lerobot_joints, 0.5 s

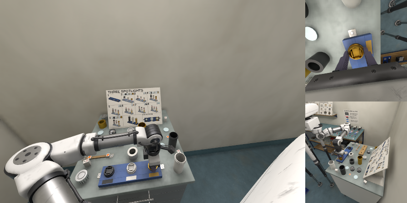R joints -34 94 90 139 -93 -87 6, 498 -185 937, 0 0 -100, -93 37 0, 44. Torso joints 670. Base. Camera 249 -44 1486, 75 -42 -51, -49 -87 0
{"j1.pos": -34.0, "j2.pos": 94.3, "j3.pos": 89.7, "j4.pos": 139.3, "j5.pos": -92.8, "j6.pos": -86.9, "j7.pos": 6.2, "grip.pos": 40, "t1.pos": 670.3, "forward.pos": 0.0, "left.pos": 0.0, "turn_left.pos": 0.0}

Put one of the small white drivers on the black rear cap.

{"j1.pos": -34.6, "j2.pos": 95.8, "j3.pos": 86.5, "j4.pos": 139.2, "j5.pos": -96.1, "j6.pos": -87.9, "j7.pos": 6.8, "grip.pos": 54, "t1.pos": 669.7, "forward.pos": 0.0, "left.pos": 0.0, "turn_left.pos": 0.0}
